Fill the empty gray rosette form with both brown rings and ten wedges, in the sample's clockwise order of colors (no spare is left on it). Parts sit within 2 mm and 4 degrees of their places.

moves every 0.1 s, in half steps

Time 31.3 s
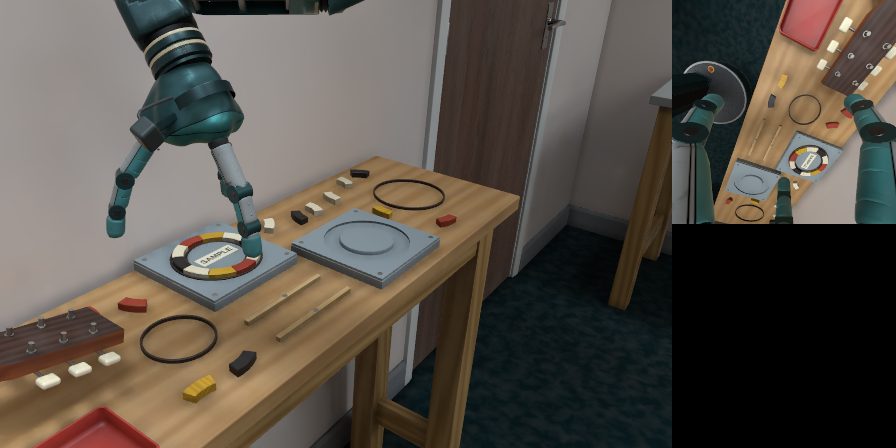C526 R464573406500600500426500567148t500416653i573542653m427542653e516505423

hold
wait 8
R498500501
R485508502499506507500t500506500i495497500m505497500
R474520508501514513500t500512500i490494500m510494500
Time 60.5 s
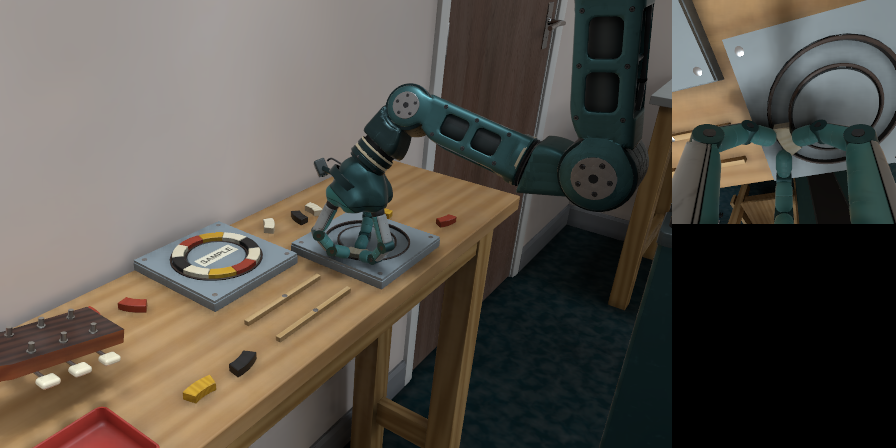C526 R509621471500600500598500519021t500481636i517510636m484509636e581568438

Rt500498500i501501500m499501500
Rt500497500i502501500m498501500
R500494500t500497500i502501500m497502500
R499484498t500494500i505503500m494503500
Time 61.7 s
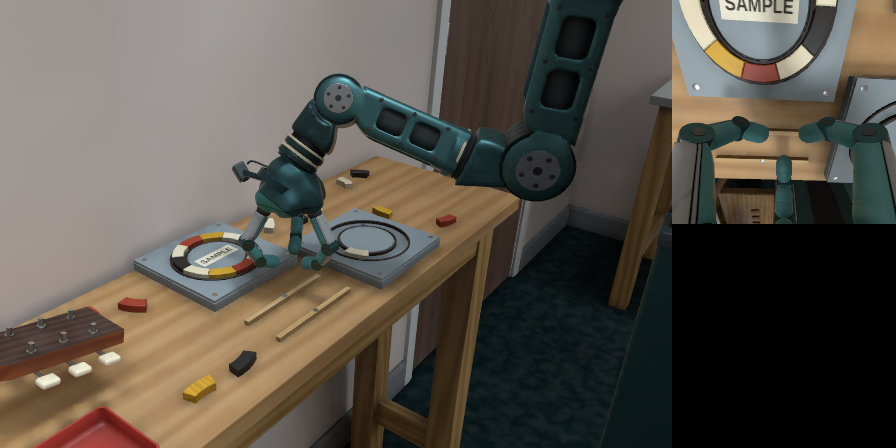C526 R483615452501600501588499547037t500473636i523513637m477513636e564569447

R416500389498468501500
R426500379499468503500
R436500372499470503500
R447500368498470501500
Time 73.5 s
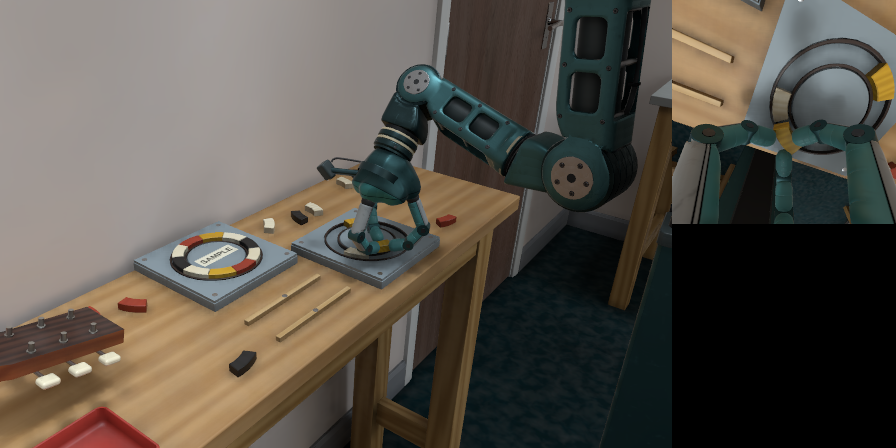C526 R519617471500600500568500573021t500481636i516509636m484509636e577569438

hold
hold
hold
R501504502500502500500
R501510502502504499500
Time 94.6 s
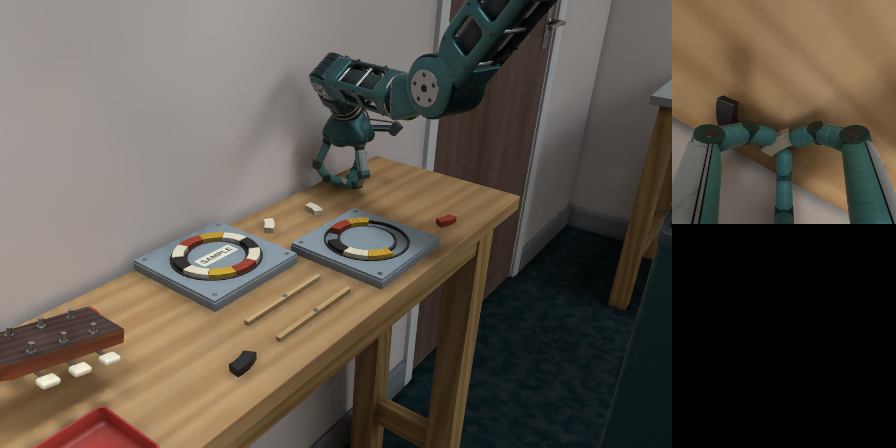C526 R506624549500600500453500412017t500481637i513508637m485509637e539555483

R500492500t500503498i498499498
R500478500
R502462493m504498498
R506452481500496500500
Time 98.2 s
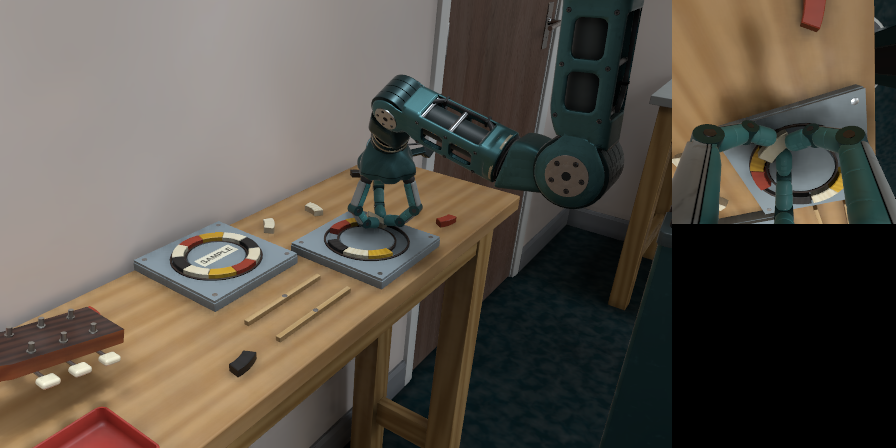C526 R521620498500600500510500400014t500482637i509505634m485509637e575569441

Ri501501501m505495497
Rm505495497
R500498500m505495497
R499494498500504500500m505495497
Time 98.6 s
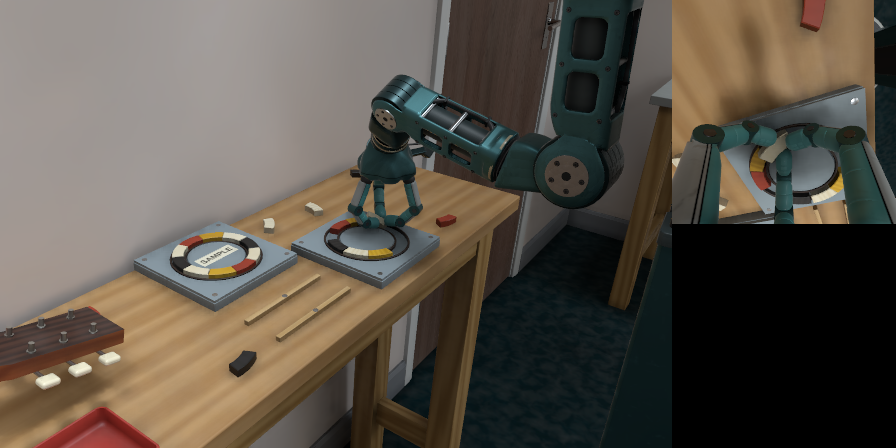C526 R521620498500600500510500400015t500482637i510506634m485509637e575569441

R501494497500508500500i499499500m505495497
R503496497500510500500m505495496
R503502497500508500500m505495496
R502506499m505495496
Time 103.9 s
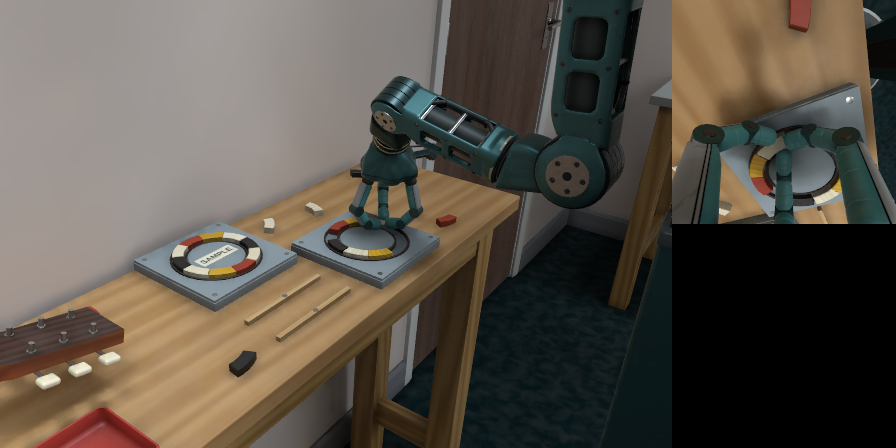C526 R522620497500600500503500400013t500482637i508505636m485509637e575569441

Ri499499499m504497498
Rm504497498
Rm504497497
Rm504496497
hold
Rt500503499m503497498
Rt500501500i499500500m501499500
Rt500499500i501500500m499500500
Rt500498500i501501500m499501500
R501500502t500497500i502501500m498501500
R501494502t500496500i506504500m496502500
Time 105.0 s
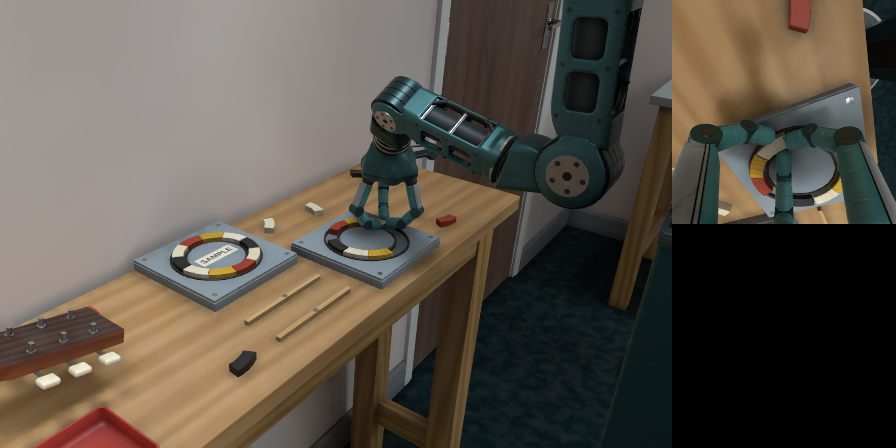C526 R522620497500600500503500400017t500479637i509505636m484509637e575569441

R499486503t500491500i514508501m492505500
R497476511t500493500i514508501m493504499
R496472527500498500500t500496499
R493480561500496500500
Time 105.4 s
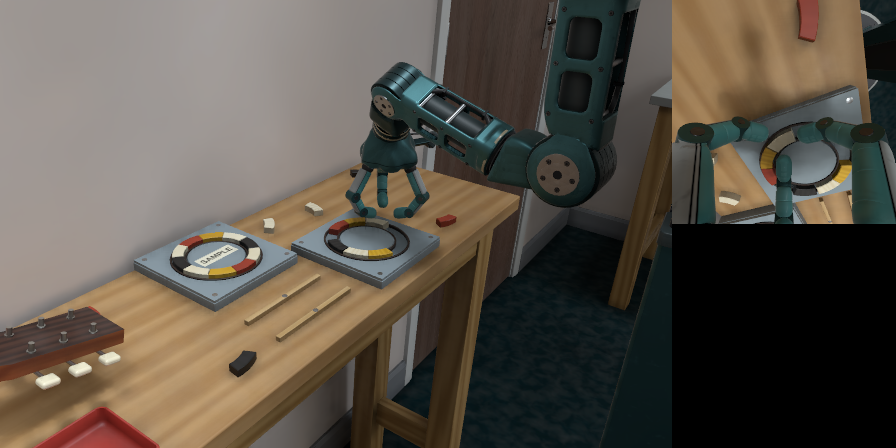C526 R521615501500600500504500400037t500472637i523513637m477513637e573569442

R489492594500496500500
R485498619500494500500
R483500632500492500500
R485498638502492499500
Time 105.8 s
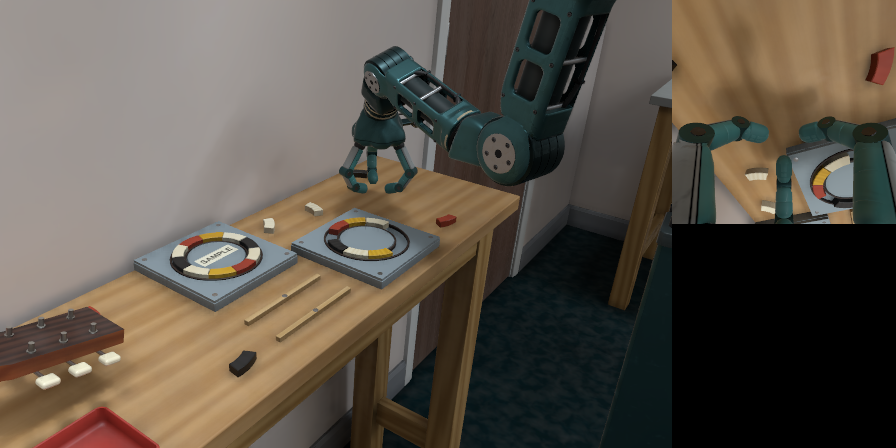C526 R518615527500600499509499400038t500472636i524514637m476514636e561569456

R485498638502492499500
R484500636502494499500
R484504630503494501500
R489516605503494501500
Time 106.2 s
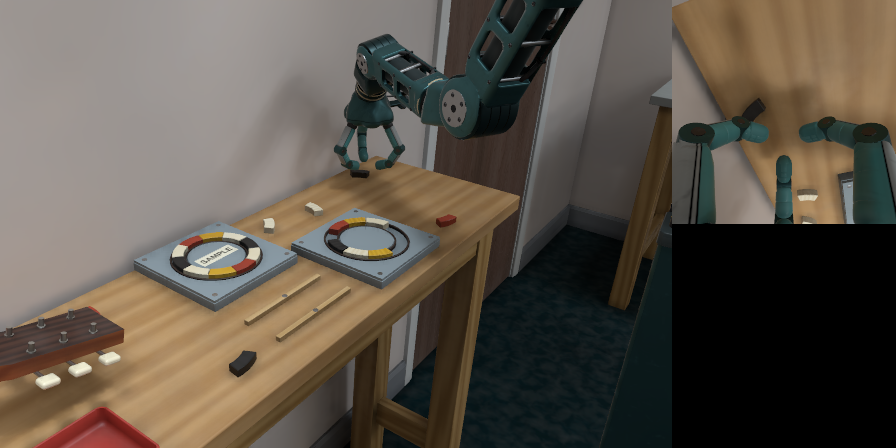C526 R515616556500600499514499401038t500472636i524514637m476514636e550561478

R491526575
R494526540503498501500
R496520514
R497516499
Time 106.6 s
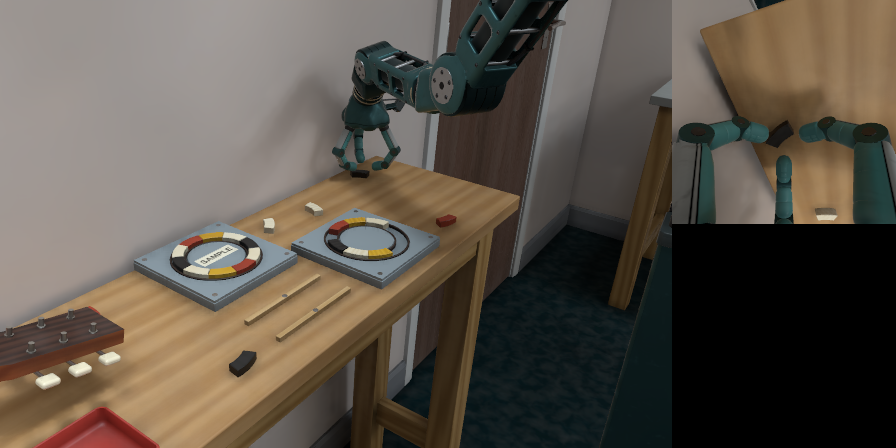C526 R514620564500600500515500401038t500472636i524514637m476514636e547556488

R497512497
R497510499
R500504500
hold
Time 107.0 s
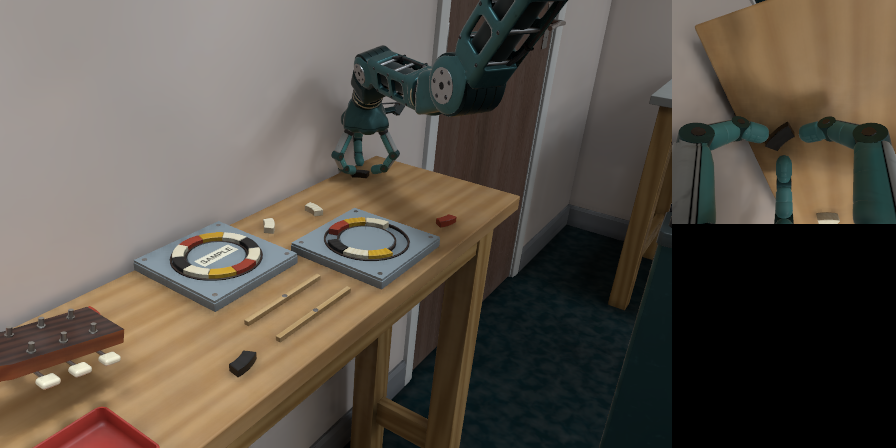C526 R514622563500600500515500401038t500472636i524514637m476514636e547556488

hold
hold
R499502498t500506501i495497500m504497500
R499506498
R499512498
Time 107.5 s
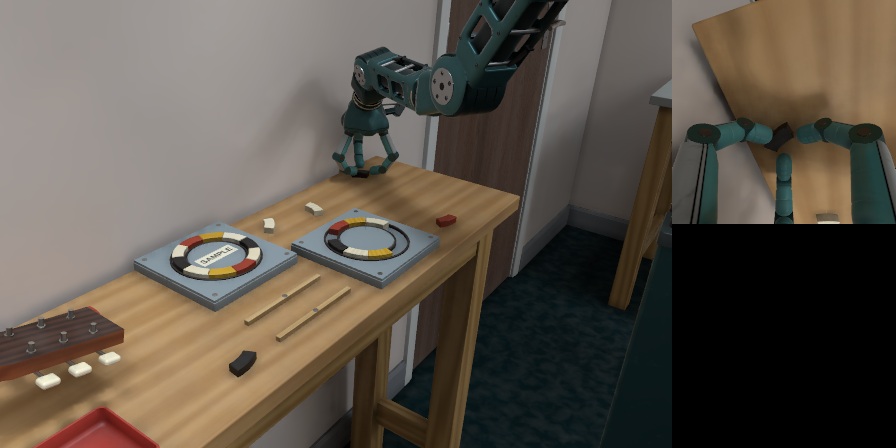C526 R514623563500600500515500401029t500477637i520511637m479512637e547556487

R500512500t500504500i495497500m504497500
R500508500i495497500m504497500
Rt500503500i495497500m504497500
Rt500504500i495497500m504497500
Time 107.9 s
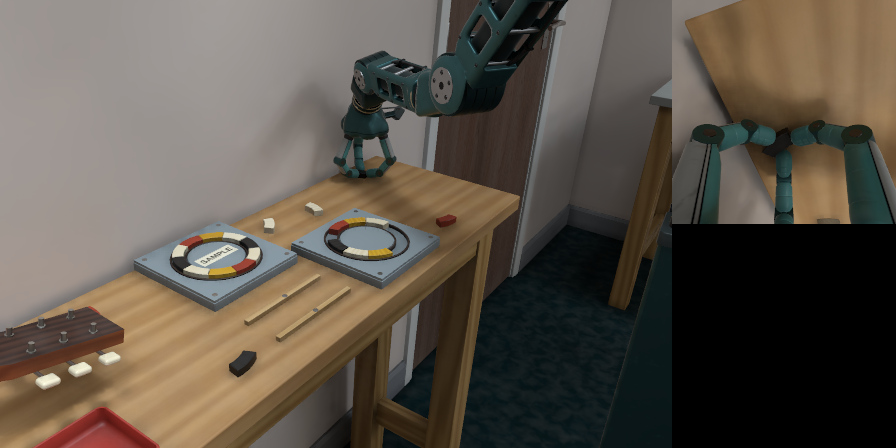C526 R514624563500600500515500401020t500481637i515509637m484509637e547556488

Ri495497500m504497500
Rt500500499i495497500m501500500
Rt500501498i497498498m503498498
R500498500t500503497i496498496m505497496
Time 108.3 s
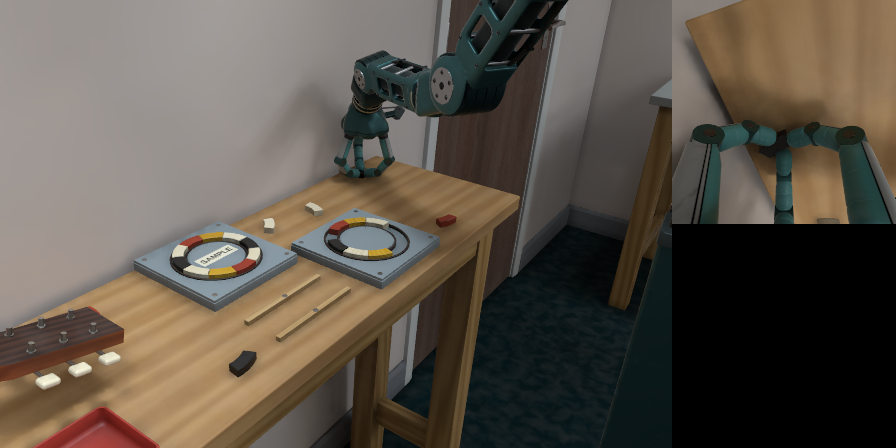C526 R514624563500600500515500401016t500481637i511506637m485509637e547556488

R500488500i499499497m504498497
R499476498t500504498i498499498m505497497
R501460491499502498500
R503452478499506498500
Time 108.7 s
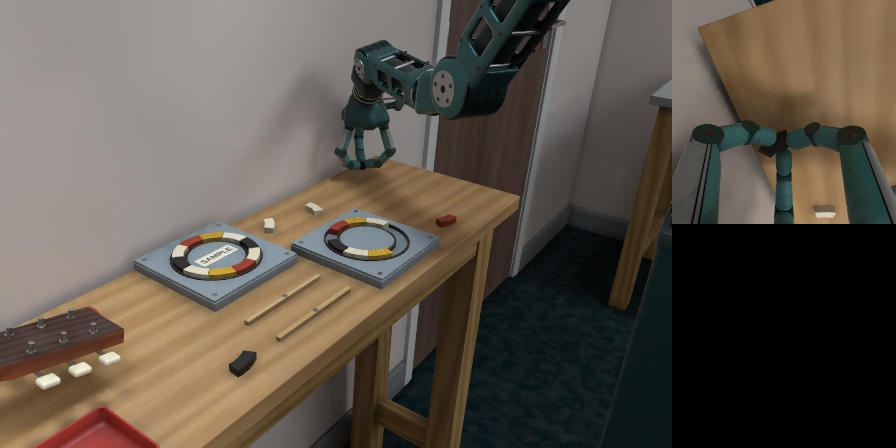C526 R514618562500600500514500401016t500481637i511506636m485509637e547557486

R509462446500516500500m505496497
R516482415498526501500t500505498m505496496
R519496388498534501500m505496496
R521500373499538498500m505496496
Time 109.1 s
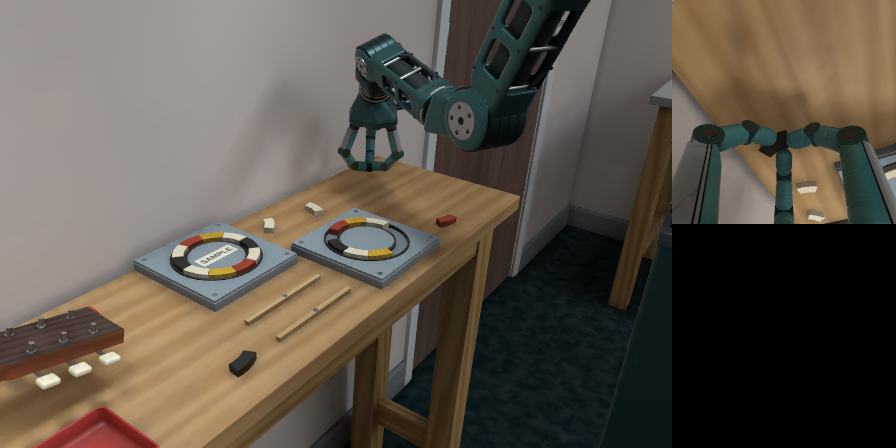C526 R518614543500600500494500400015t500481637i511506636m485509637e552564473

R521502368499540498500m505495496
R521502368497540499500i499499500m505495496
R523502368498542501500t500505497i499499500m505495496
R523502368498542501500i499499500m505495496
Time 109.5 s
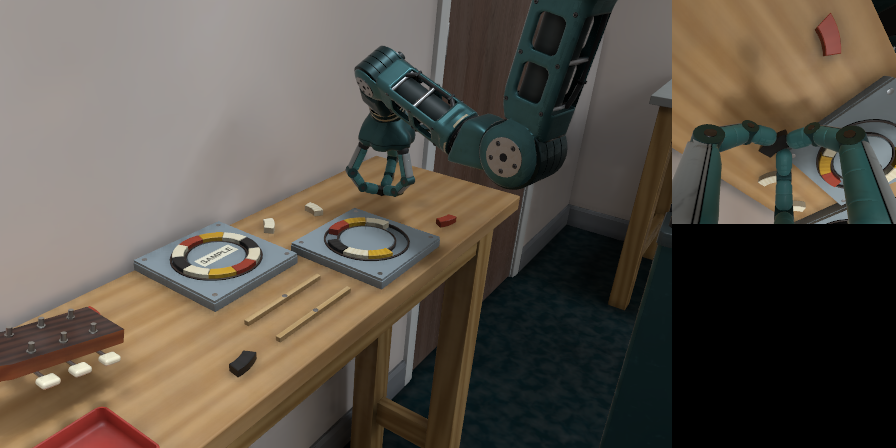C526 R522614514499600501465501406015t500481637i511506636m485509637e561569454

R521506375497538499500m505495496
R519508386497534499500m505495496
R514508415497526499500m505495496
R509508446497518499500m505495496
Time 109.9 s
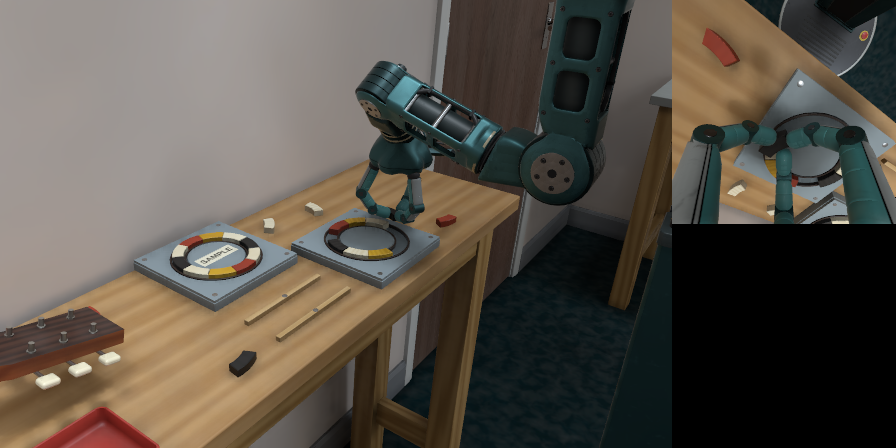C526 R526615493500600501445501416015t500481637i511506636m485509637e571569444

R504510475i500499500m505495496
R500512494i500499500m504495496
Rt500504497m504496497
R500502500498500501500m504496497
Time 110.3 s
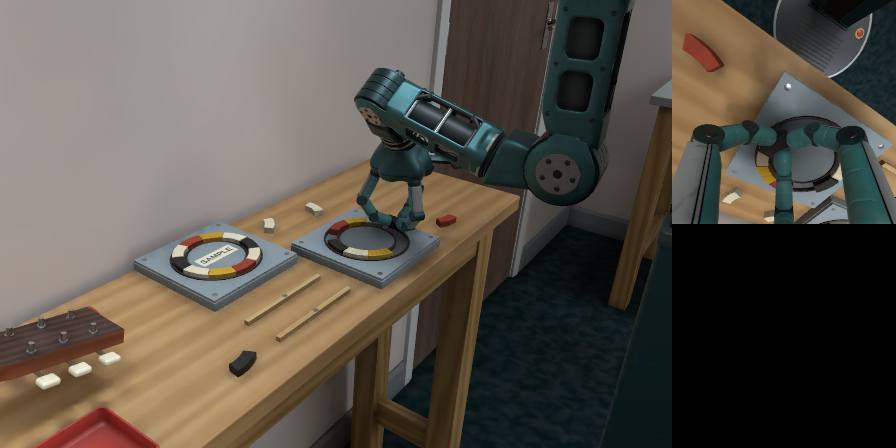C526 R526617491500600500443500418015t500481637i511506636m485509637e572569444

Ri500499500m504496497
Ri500499500m504496497
Ri500499500m504496497
Ri500499500m504496497
Ri500499500m504496497
Ri500499500m504496497
Ri500499500m504496497
R501500496500504500500i500499500m504496497
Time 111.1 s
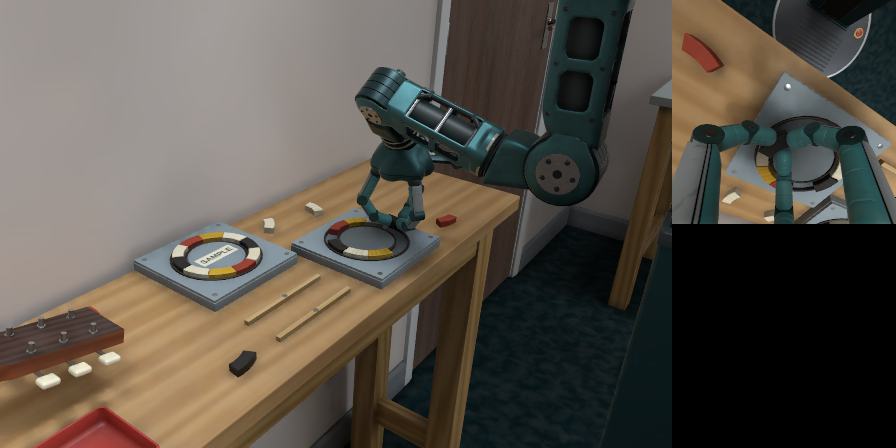C526 R526617491500600500443500418015t500481637i511506637m485509637e572569444

R500500494i500499500m504496497
R501502496i500499500m504496497
R499506498500502500500i500499500m504496497
R500512500i500499500m504496497
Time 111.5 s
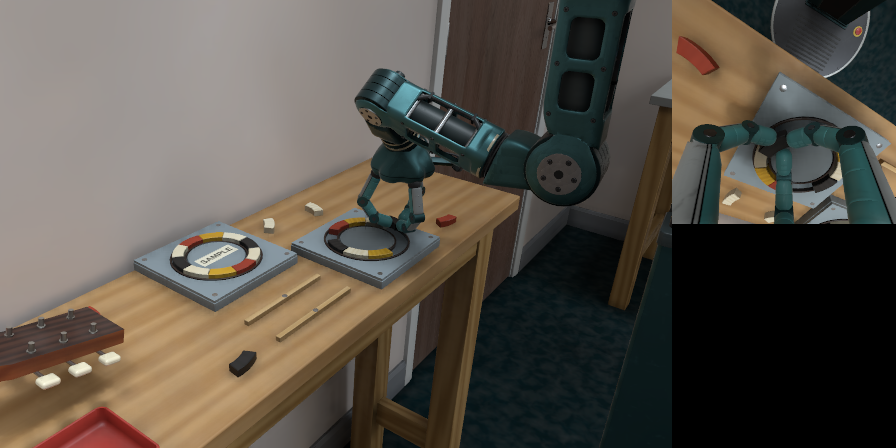C526 R526617490500600500441500419016t500481637i511506637m485509637e573569444

R498514501i500499500m504496497
R498514501t500504498i500499500m504496497
R499510503i500499500m504496497
R499508503m504496497
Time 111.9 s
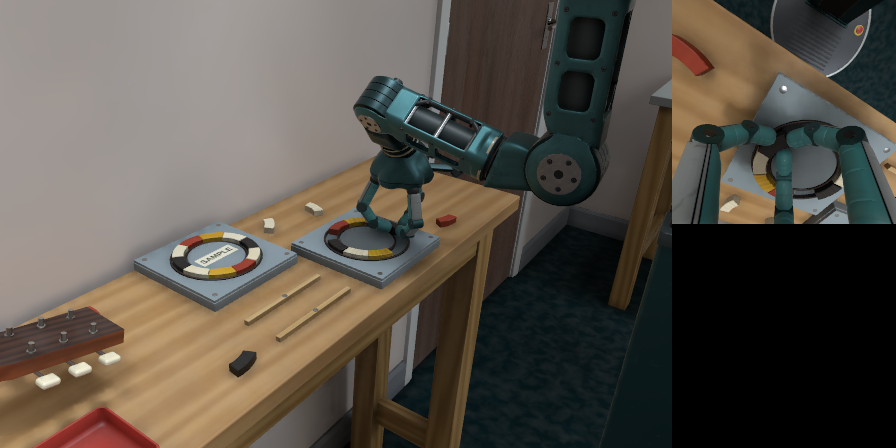C526 R526620491500600500441500419016t500481637i511506637m485508636e573569444

R498508501t500505497i500499499m504496497
Ri498499498m504496497
Rm504496498
Rm504496498
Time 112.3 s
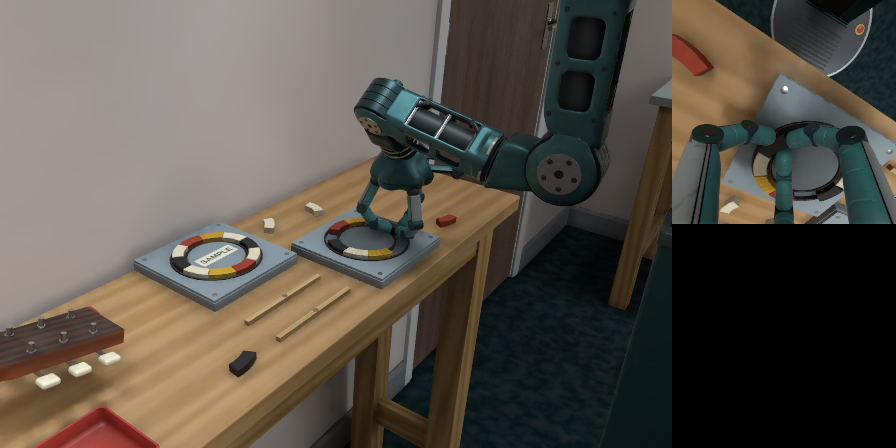C526 R526620491500600500441500419015t500481637i511506636m486508636e573569444

Rm504496498
Rt500504498m503497499
Rt500501499i500500499m501499499
R497504499500498500500t500499500i501500500m499500500
Rt500498500i501501500m499501500
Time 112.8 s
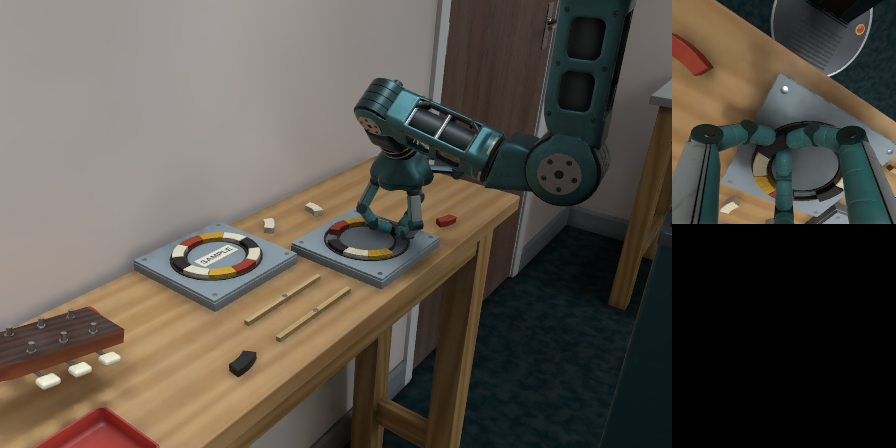C526 R526620491500600500441500419016t500480637i511506636m486508635e573569444

R498500501499500498500t500498500i502501500m498501500
R498494501t500497500i503502500m497502500
R500486500t500494500i507504500m495503500
R506476506t500493500i511506501m492504501
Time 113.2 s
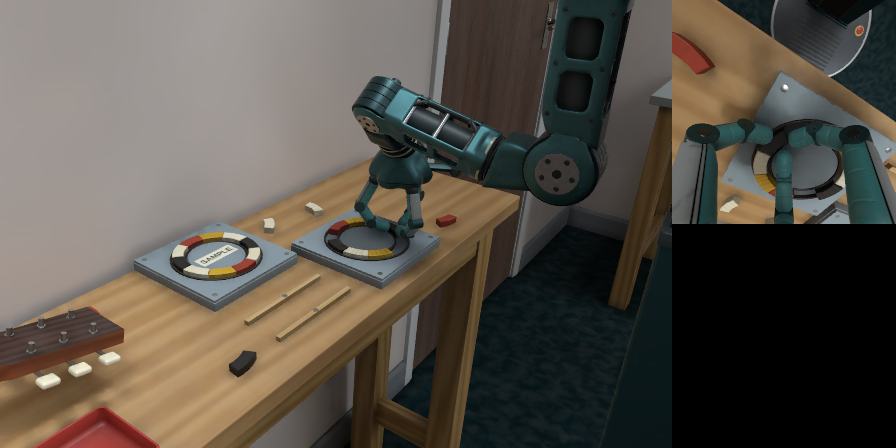C526 R526619491500600500441500419023t500476637i514508636m483510636e572569444

R518472515500502500500t500496500
R542478537500504500500
R567490556500506500500
R585500571500508500500
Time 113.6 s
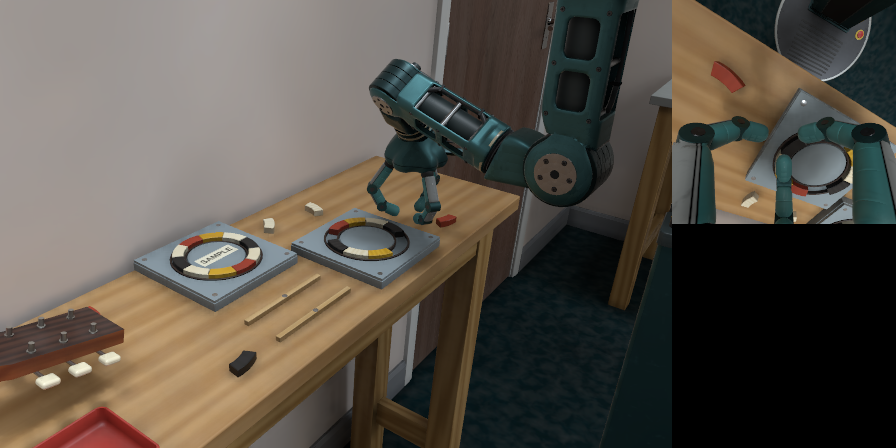C526 R534615498500600499439500421037t500472637i523513637m477513637e573569442

R589506578502510499500
R577516565502508499500
R556526547502506499500
R530526526
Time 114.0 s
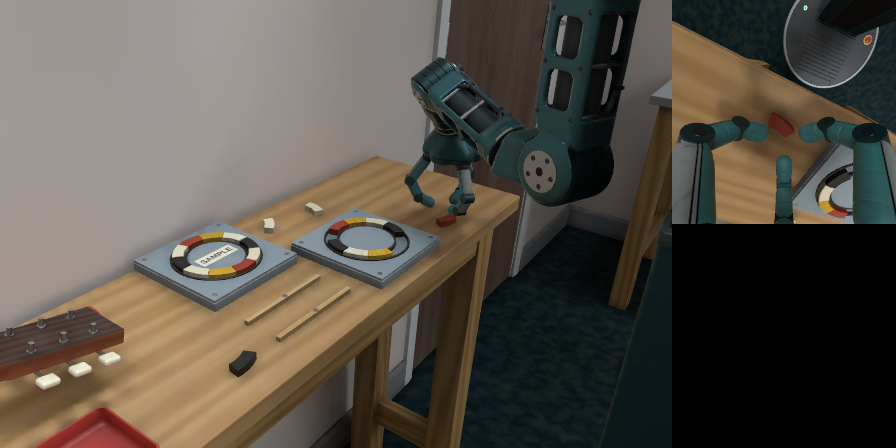C526 R550618511499600499435499424038t500472637i523513637m477513637e571569442

R510520511
R501514502
R500512500
hold
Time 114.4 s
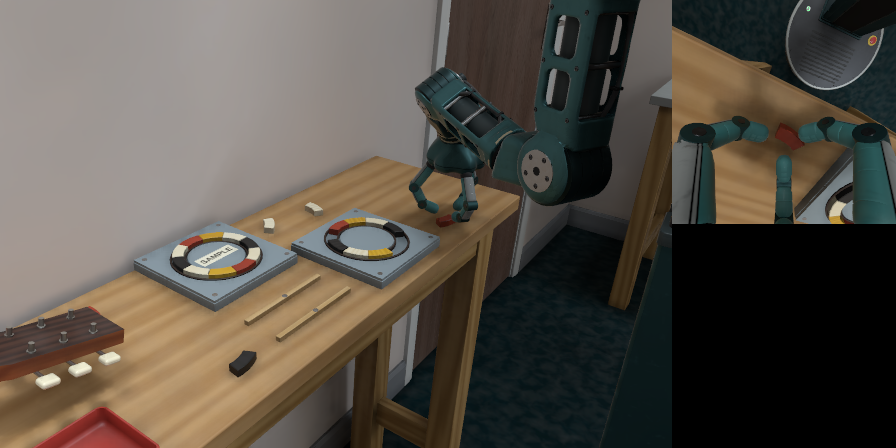C526 R551622513500600500435500424038t500472637i523513637m477513637e571569442

R500502500
hold
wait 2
R498502501t500507500i495497500m504497500
R498506501500502500500
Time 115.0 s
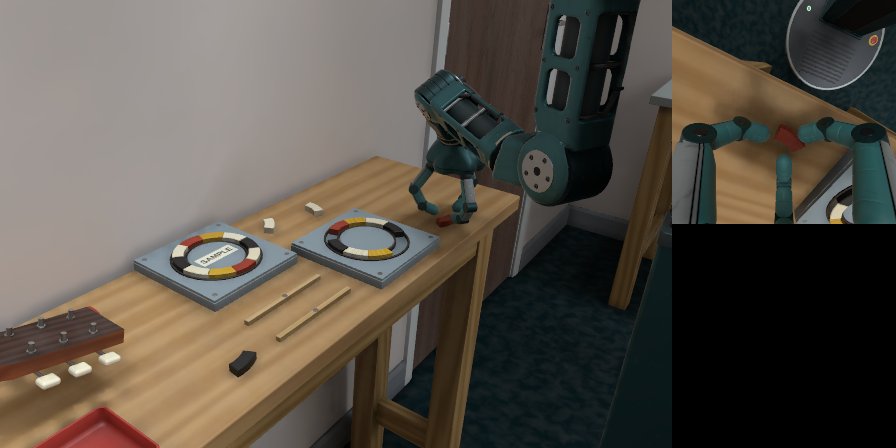C526 R551622513500600500434500425033t500475637i521512637m478513637e571569441

R498510501m505497500
R500512500t500503500i495497500m505497500
R500508500t500503500i495497500m505497500
Rm505497500
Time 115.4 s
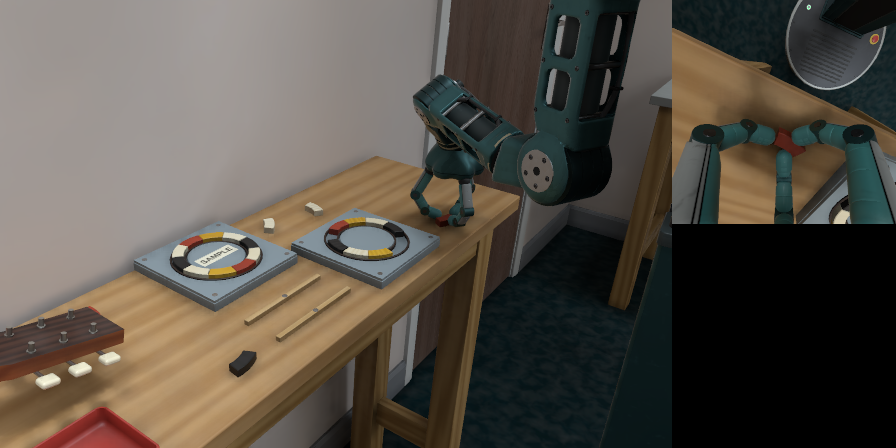C526 R551624513500600500434500425021t500480637i516509637m484509637e571569442

Rt500504500i495497500m505497500
Rt500504499i499500499m500500499
Rt500505499m500500499
Rt500501498i496498497m504498497
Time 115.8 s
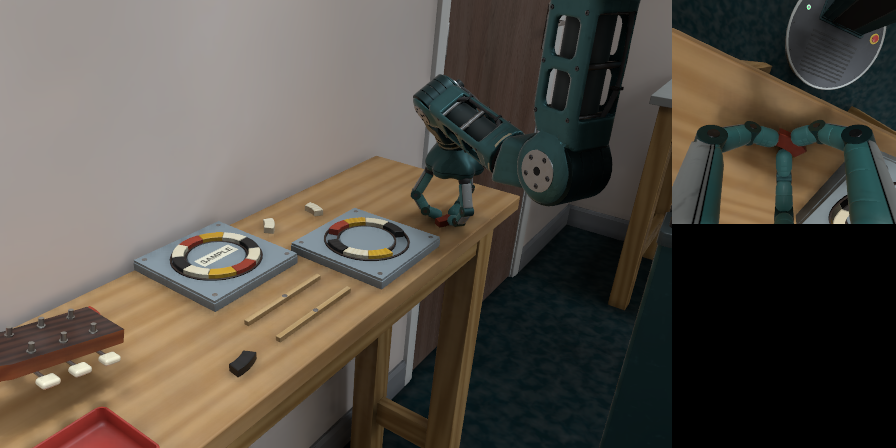C526 R551624513500600500434500425018t500485637i516509637m484509637e571569442

R500500500t500501498i493496496m507496496
R499490498
R499476498t500501499
R496460493
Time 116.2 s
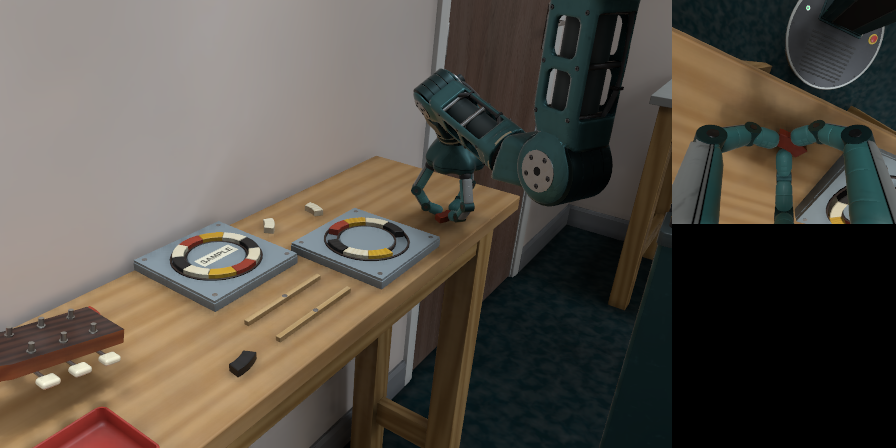C526 R551621513500600500434500425017t500485635i515509637m484509637e571569442

R487452485500496500500
R470464461500490500500
R451480436499486498500
R435494414500482500500
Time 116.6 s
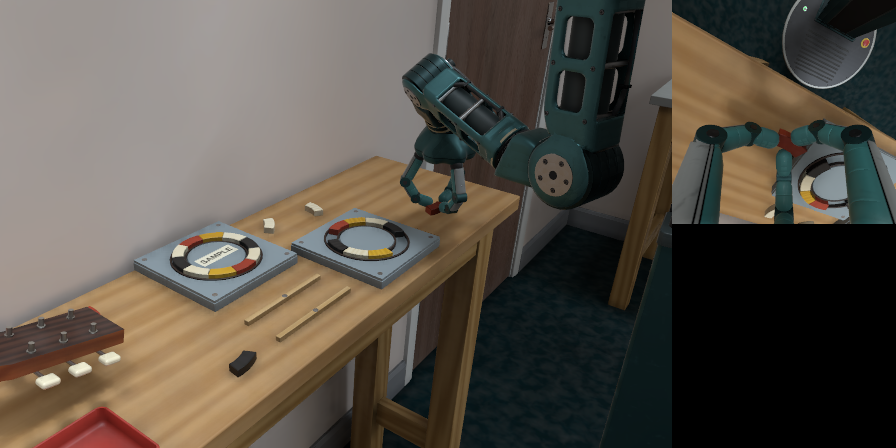C526 R543614503501600501440501420017t500485635i515509637m484509637e574569439

R428500404498478501500
R427506402498478501500
R432508411498480501500
R451508434498486501500
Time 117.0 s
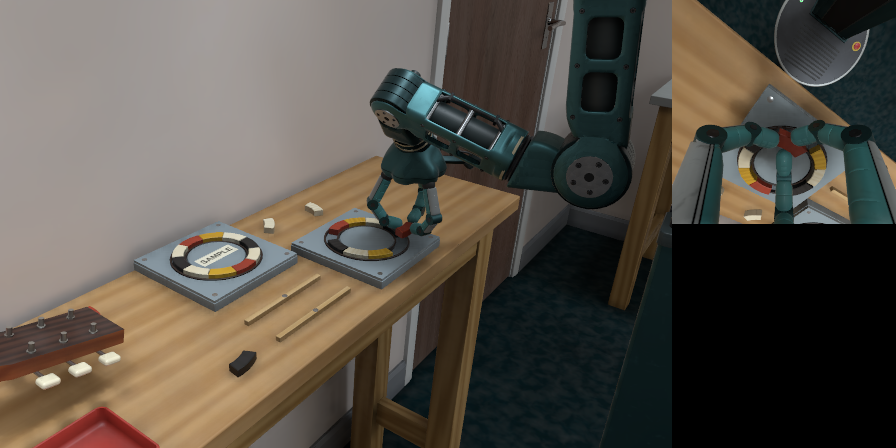C526 R529615483501600501453502412017t500485635i515509637m484509637e580569441

R467506458496492501500
R485508480497496503500
R494510494499498503500
hold
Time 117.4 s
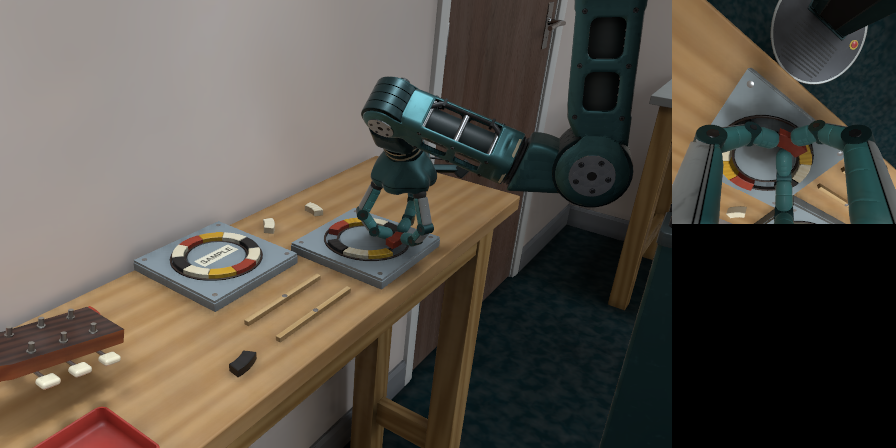C526 R526617479500600501455501411017t500485635i515509637m484509637e580569442

hold
hold
hold
hold
R504500501500504500500
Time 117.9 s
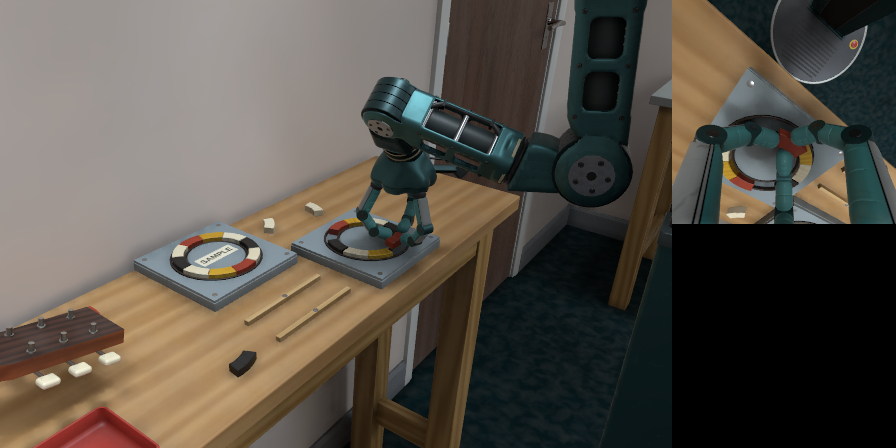C526 R526617479500600500455500411017t500485635i515509637m484509637e580569442

R507502502500508500500
hold
R500506500
R500510500
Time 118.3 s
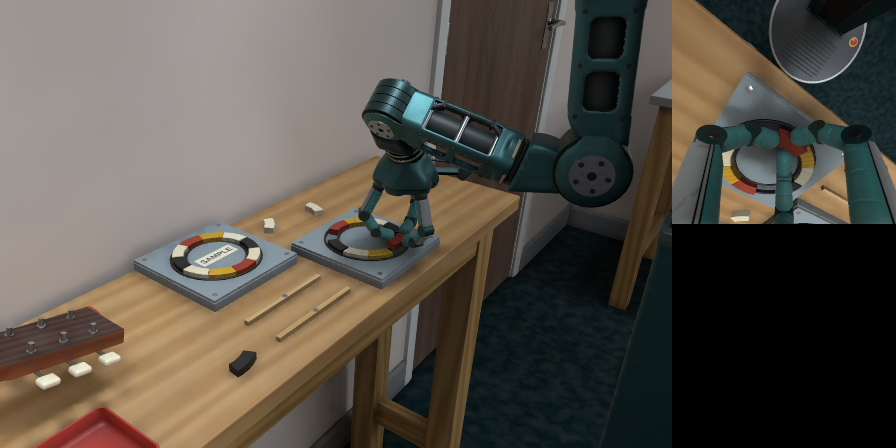C526 R527618480500600500452500412017t500485635i515509637m484509637e580569442

R499514498
R499514498
R497512499
R497508499
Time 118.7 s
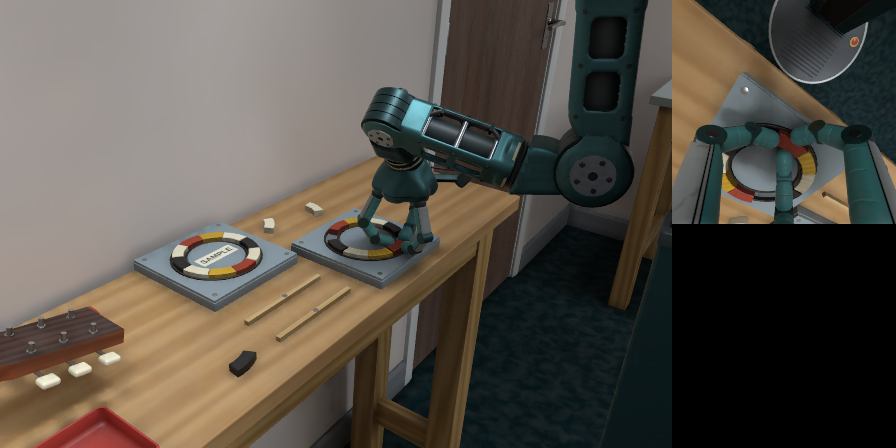C526 R526620479500600500452500412017t500485635i515509637m484509637e580569442

R497504499
R500502500500502500500
R500502500
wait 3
R499502498
hold
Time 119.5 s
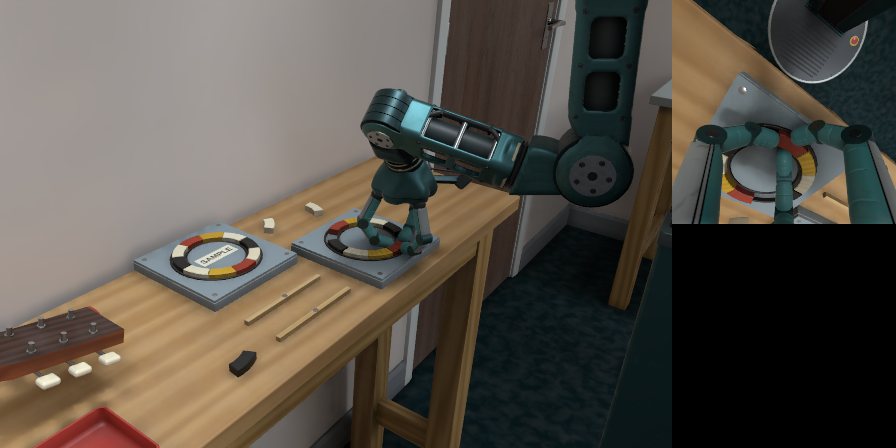C526 R526620479500600500451500413017t500485635i515509637m484509637e580569442

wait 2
Ri497498498m503498498
R499502498500498500500i499500500m501500500
Rt500499500i501500500m499500500
R500500500500500500500t500498500i502501500m498501500
R500496500t500497500i503502500m497502500
